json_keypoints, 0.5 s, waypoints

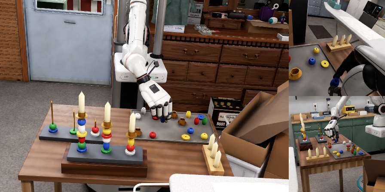R 609 91 89, -11 22 -97, 85 53 3, 8, tips 21 44 176, 22 85 178, 9 62 94, -14 58 84, -30 58 76. Camera 1935 -219 874, -88 14 -45, 12 99 8
{"arm": {"points": [621.9, 64.4, 205.4, 597.3, 83.6, 88.7, 620.9, 98.5, 89.5], "thumb": [21.4, 44.3, 176.2], "index": [22.5, 85.1, 177.7], "middle": [9.3, 62.0, 94.3], "ring": [-13.6, 58.0, 83.5], "little": [-30.4, 58.0, 75.9]}}

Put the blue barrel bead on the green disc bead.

{"arm": {"points": [639.6, -59.4, 240.6, 614.9, -40.2, 124.3, 631.1, -28.5, 124.5], "thumb": [22.3, 55.5, 173.1], "index": [23.9, 74.8, 174.5], "middle": [9.4, 63.1, 88.9], "ring": [-14.2, 60.6, 79.3], "little": [-30.8, 59.7, 72.1]}}
